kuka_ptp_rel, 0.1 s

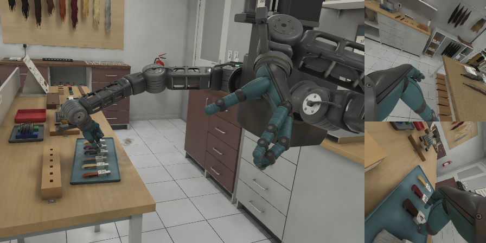R joints 89 26 -117 48 87 -109 110, 571 -375 36, -46 8 -88, -18 -98 1, 28, tips 15 17 125, 15 77 125, 6 43 74, -10 40 66. L joints 17 100 12 131 -113 101 -16, 453 456 380, 81 1 -59, 25 -91 33, 96, tips 15 12 123, 21 -106 124, 4 -106 125, -13 -107 122. Torso joints 538. Base. Camera 692 826 512, -36 -89 -28, -93 36 8

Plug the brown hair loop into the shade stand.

R: PTP_REL {A1 -0.12, A2 -0.07, A3 0.02, A4 -0.12, A5 -0.03, A6 0.08, A7 -0.01}
R: GRIP(26.0)
R: SET_thumb({thumb_x 0.0, thumb_y 3.6, thumb_z 0.0})
R: SET_index({index_x 0.1, index_y -2.6, index_z 0.0})
